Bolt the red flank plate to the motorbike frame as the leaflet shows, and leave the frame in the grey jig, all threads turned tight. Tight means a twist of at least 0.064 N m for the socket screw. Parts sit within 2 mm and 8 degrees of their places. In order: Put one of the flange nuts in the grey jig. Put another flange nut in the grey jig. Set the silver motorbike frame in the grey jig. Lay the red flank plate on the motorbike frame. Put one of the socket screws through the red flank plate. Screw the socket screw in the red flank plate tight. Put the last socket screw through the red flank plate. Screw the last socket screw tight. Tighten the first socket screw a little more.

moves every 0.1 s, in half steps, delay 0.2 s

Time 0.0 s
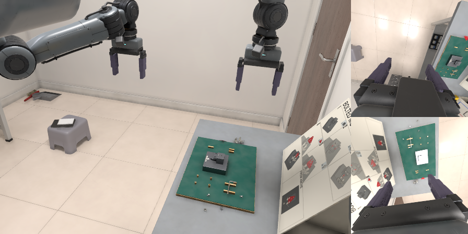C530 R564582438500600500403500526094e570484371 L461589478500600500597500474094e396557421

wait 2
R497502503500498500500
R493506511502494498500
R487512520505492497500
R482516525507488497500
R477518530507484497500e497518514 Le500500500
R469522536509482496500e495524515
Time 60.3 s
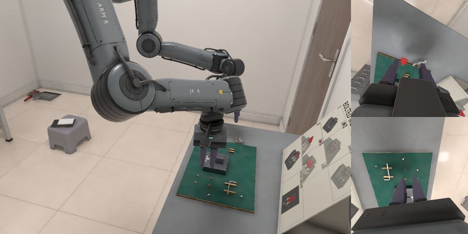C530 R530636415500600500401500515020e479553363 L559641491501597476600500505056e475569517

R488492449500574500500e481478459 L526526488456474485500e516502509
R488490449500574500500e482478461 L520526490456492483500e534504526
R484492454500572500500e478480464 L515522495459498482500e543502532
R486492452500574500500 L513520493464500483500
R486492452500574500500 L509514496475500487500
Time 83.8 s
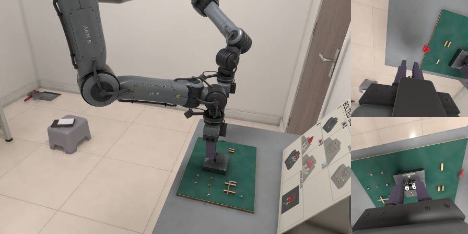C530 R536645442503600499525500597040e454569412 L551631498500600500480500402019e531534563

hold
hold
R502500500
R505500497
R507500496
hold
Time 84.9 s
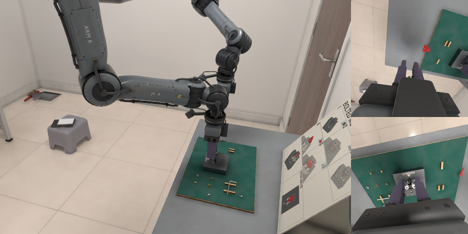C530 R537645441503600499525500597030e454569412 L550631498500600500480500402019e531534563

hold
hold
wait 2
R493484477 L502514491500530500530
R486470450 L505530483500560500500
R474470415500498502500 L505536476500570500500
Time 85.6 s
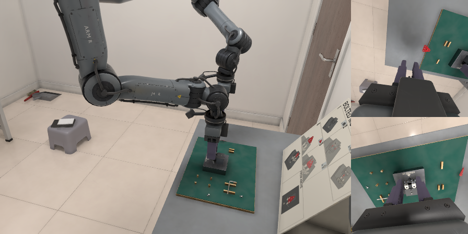C530 R537645441503600499525500597035e453569411 L551631497500600500477500403019e532535562

R468474394500496502485 L506534478500570500500e516498470
R466476386500496502500 L506532480500570500500e518496470
R466478385 L506534480500570498500e516498470
R466480385500498502500 L507534482500568498500
R465478383501496504500 L507534482500570500500
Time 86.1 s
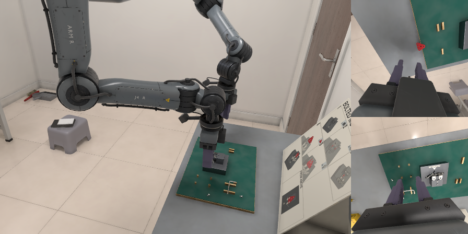C530 R530637415502600500523500597022e439569404 L552641492500600500422500438048e536535554

R468478384 L508532480500570500500
R469478392498498502500 L508532480500568500500
R480488435 L505530483500564500500
R494496479 L505526485500556500500
L504518491500538500500
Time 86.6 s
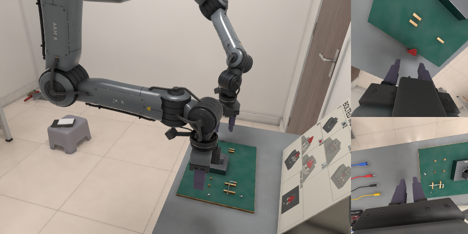C530 R521631384500600500520500598020e434568408 L554650487500600500400500499049e539536543

L501510496500520500500
L500504498500508500500e507494494
L500500500
hold
L498500500500500500500
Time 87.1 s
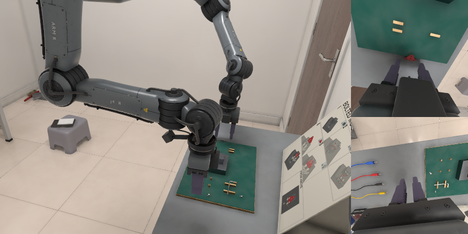C530 R521631384500600500520500598020e434568407 L555654485500600500403500524049e541535539

hold
hold
L500512502500500500491
L500522502
L500520500
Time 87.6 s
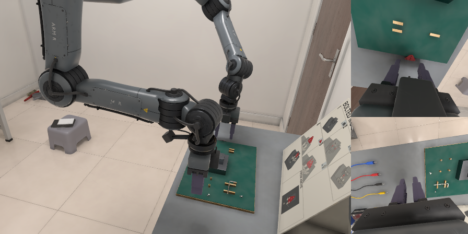C530 R521631384500600500520500598020e434568407 L555654484500600500403500524049e541535539

L502512498
R500500500 L500508500
L500508500
L500506500
hold
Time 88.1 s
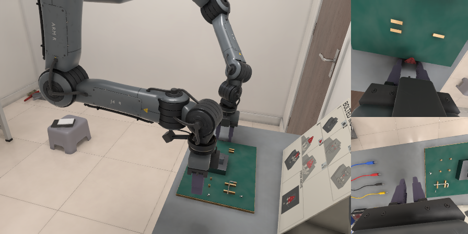C530 R521631384500600500520500598020e434568407 L555658485500600500403500525040e540537537

hold
L500500500
hold
R500500500
L500498500500502500489
hold
L500500500
hold
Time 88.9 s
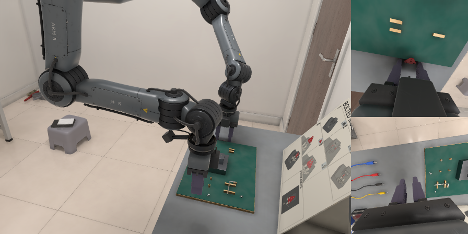C530 R521631384500600500520500598020e434568407 L555658485500600500403500525040e540538537

hold
hold
L499476496502488500500
L496450491504476499500
L494436483508460498500
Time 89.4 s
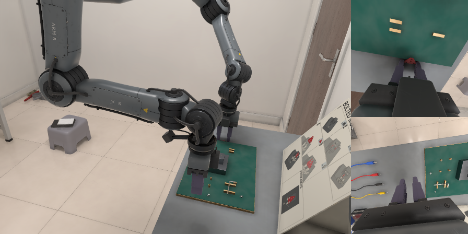C530 R521631384500600500520500598020e434568407 L554658485500600500403500524031e540537537

L490432473512444500500
L486438460515436501500
L481450449515436503500e505504436
L475472438513436505500
L471490428514436507500e494510403
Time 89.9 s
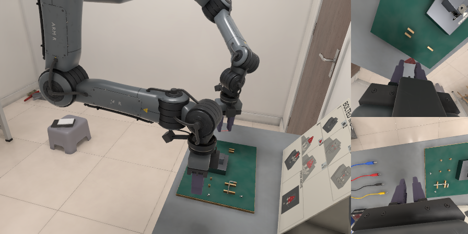C530 R521631384500600500520500598020e434568407 L552641477498600509403500477031e541536536

L466498425512436510500e499496396
L470498423512436510500e497484398
L474500424510436510500e488488404
L470504424508438511500e476498413
L471508430506442511500
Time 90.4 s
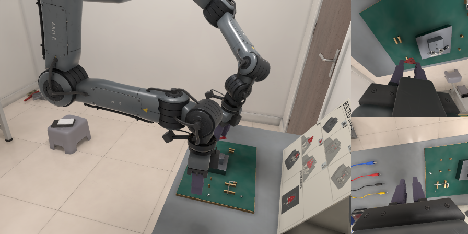C530 R521631384500600500520500598020e434568407 L544638457482597515433500425031e540536511

L477514439504450509500
L486512460503466505500
L492506479501482504500
L498504492
L500502498500498500500
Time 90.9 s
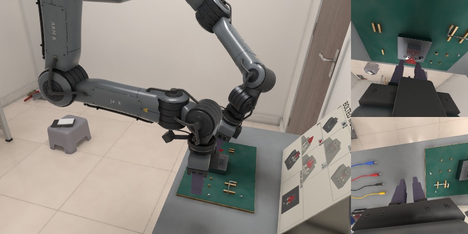C530 R521631384500600500520500598020e434568407 L538641441468594509473500404031e532536490

hold
hold
hold
L500508500500498502500
L500516500501496504500
L500514498
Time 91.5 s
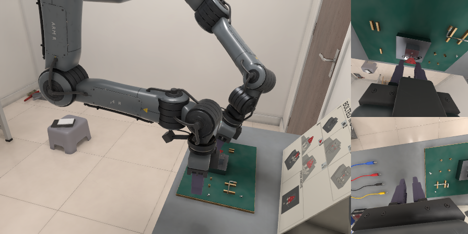C530 R521631384500600500520500598020e434568407 L538641441468594508474500403031e532536489

L500508500
hold
hold
hold
L502500500500500500505
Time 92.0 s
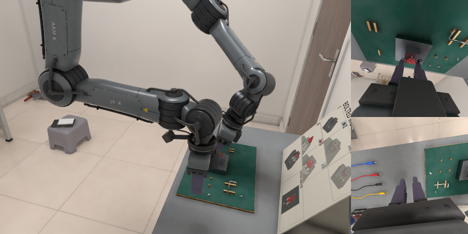C530 R521631384500600500520500598020e434568407 L538644441466594508476500403031e529536485

hold
hold
hold
hold
hold
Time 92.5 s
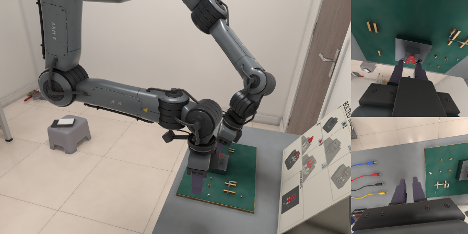C530 R521631384500600500520500598020e434568407 L538644441466594508476500403036e529536484

R503504505500472500510 L504488518500500498500
R506510509500446500500 L509476535499500494500
R507512515500438500500 L519474561498498490500
R507512513500438500500 L519480580495498487500
R506512511500436500500 L520484596495498485484
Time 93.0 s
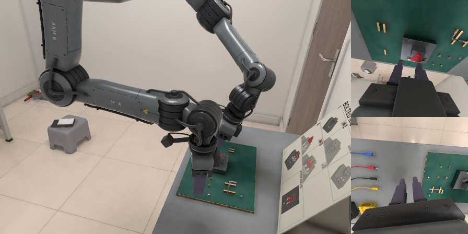C530 R522632385500600500494500600020e434568407 L539640446469595508476500403036e534537495

R507512513500432500500 L522482608496498482500
R507512513500428500500 L525480609496498480500
R506514511500426500500 L523482612496498480500
R507514513500426500500 L524482614496498480500
R509514512500426500500 L525480613496498478500
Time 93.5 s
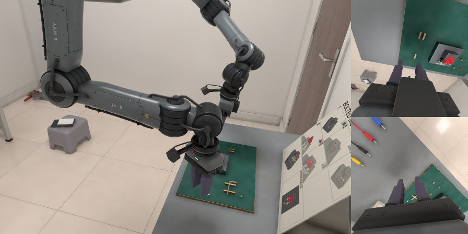C530 R523636388500600500434500575030e435568406 L546635474486599503478500402030e539538534

R509512512502426500500 L521482600496498482500
R507512513502426500500 L509490555496498491500
R509512512500426500500
R508514509500426500500 L501500496500500500500
R506514511500426500500
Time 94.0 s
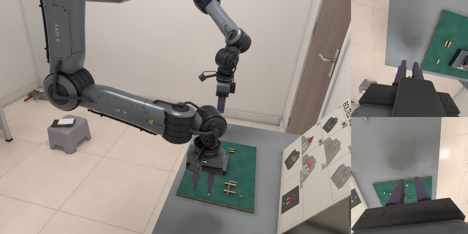C530 R525639392500600500401500513030e438569403 L550631498500600499480500402020e533532563

R507514515500426500500e514500479
R507514513500426500500
R509512514500426500500
R509512512500426500500
R507512513502428500500
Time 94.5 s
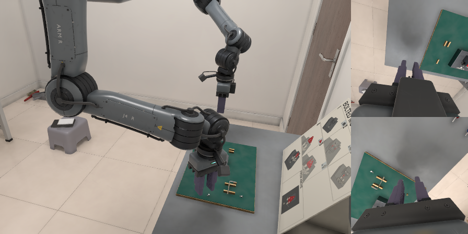C530 R527643396500600500417500444030e443569396 L550631497500600500480500402020e533532563

R507514513502428500500
R507514513500426500500
R509512512500426500500e533490461
R509512512500426500500e533490464
R507514515500428500500
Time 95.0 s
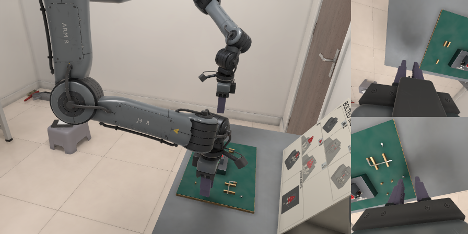C530 R530647399500600499474500403030e450567384 L551631497500600500480500402020e533532563

R506512511500434502500
R506508509502446502500
R504506507502464500500
R500504502500482500500
R500502502500492500500
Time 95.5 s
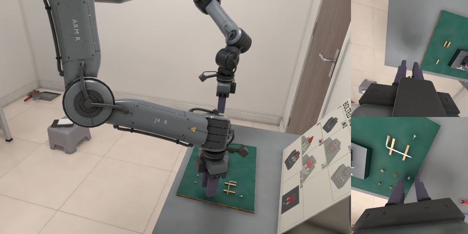C530 R531650402500600500534500406030e460564374 L551631497500600500480500402020e533532563

R500500502
hold
hold
hold
R516508507500498500484
R527518511500494500500
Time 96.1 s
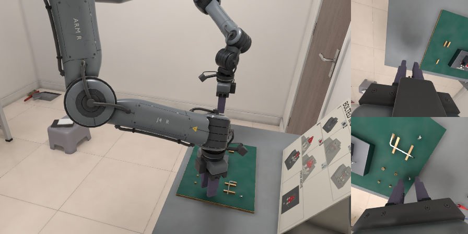C530 R531650403500600500539500408030e461563373 L551631497500600500480500402020e533532563

R520520510
R505518503
R498514500
R500510498
hold
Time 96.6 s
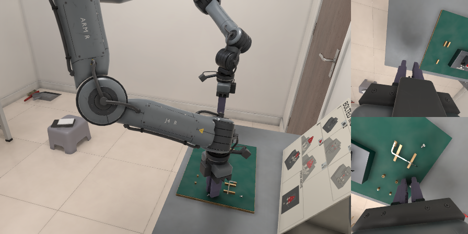C530 R535655404500600500542500409014e466563374 L550631497500600500480500402020e533532563

R500502500
R500500500500500500486
hold
hold
hold
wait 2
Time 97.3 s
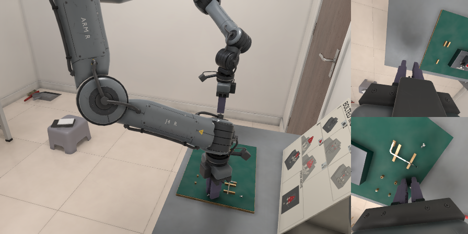C530 R535656404500600500541500409014e466563374 L551631497500600500480500402020e533532563

hold
hold
R499480523502500498500e486506511
R498460551503500495500e480510521
R497454584505502493500e481514528
R499454604504502489500e485514536
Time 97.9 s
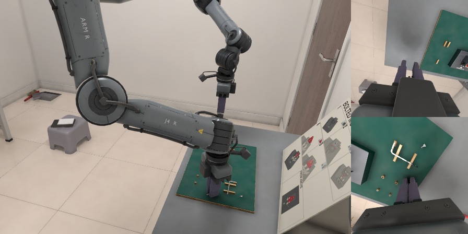C530 R535653408501600501541500409007e464564376 L551631497500600500480500402020e533532563

R499458604504502489500e489512535
R499464592504502491500e494508532
R500476561
R501488533502500498500
R501494514502500498500
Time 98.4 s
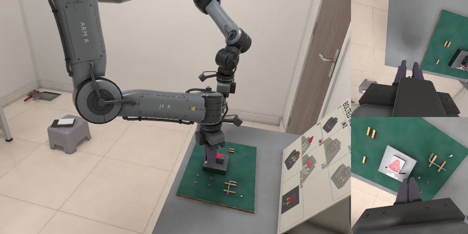C530 R535642431510599504540500408007e461566383 L551631497500600500480500402020e533532563

hold
hold
hold
R509498502510500478500
R513494505519500455500
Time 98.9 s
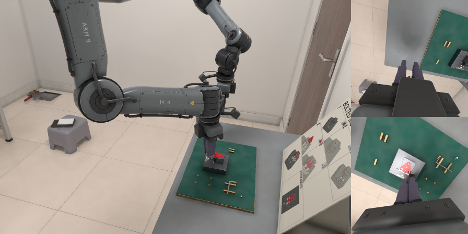C530 R535640436511599505540500408007e461567385 L551631497500600500480500402020e533532563

R511492502524500448500
R509492506526500446500
R511494506525500444500
R513494503526500439500
R515494501527500433500
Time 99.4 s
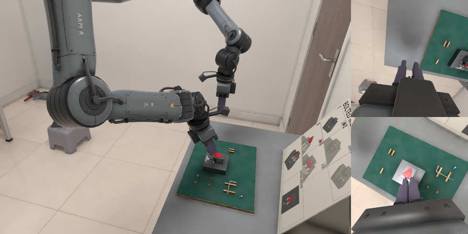C530 R537639438544587520540501408007e458558362 L551631497500600500480500402020e533532563

R513494501529500431500
R509496502527500435500
R507498503520500451500
R503500504510500471500
R502500500505502485500
